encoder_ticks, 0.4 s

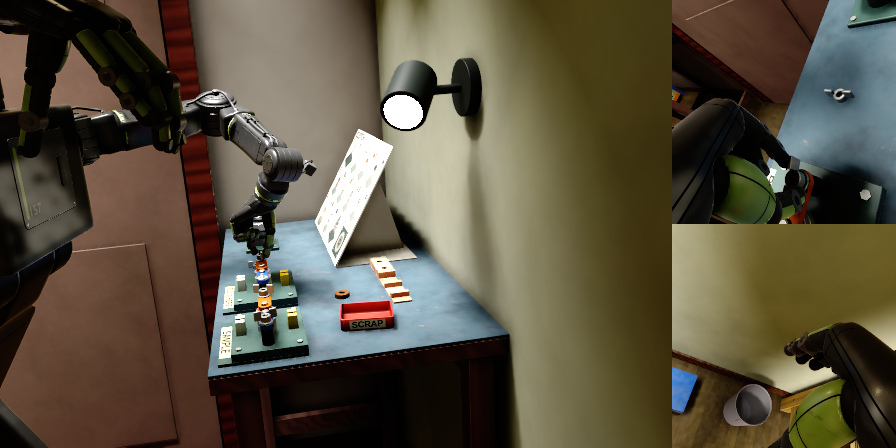R joints 130 75 -88 82 -90 96 -172, 441 -487 416, -1 0 -100, 100 0 -1, 96, tips 15 -12 123, 21 106 124, 4 106 125, -13 107 122, -28 104 102. L joints 96 42 -113 98 106 -106 -158, 386 273 81, 0 1 -100, 84 -54 0, 8, tips 15 -30 124, 15 -64 125, 6 -43 74, -10 -40 66, -21 -39 60. Torso joints 441. Base. Camera 663 -946 459, -8 96 -26, 99 7 -8
3528,2896,1049,2982,1025,3137,86,96,15,-12,123,21,106,124,4,106,125,-13,107,122,-28,104,102,3145,2527,768,3163,3252,841,248,8,15,-30,124,15,-64,125,6,-43,74,-10,-40,66,-21,-39,60,441,0,0,2048

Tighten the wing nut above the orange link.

3528,2895,1050,2981,1025,3138,86,96,15,-12,123,21,106,124,4,106,125,-13,107,122,-28,104,102,3155,2519,758,3214,3181,829,148,0,15,-35,123,16,-60,124,6,-43,71,-10,-40,63,-21,-39,57,441,0,0,2048
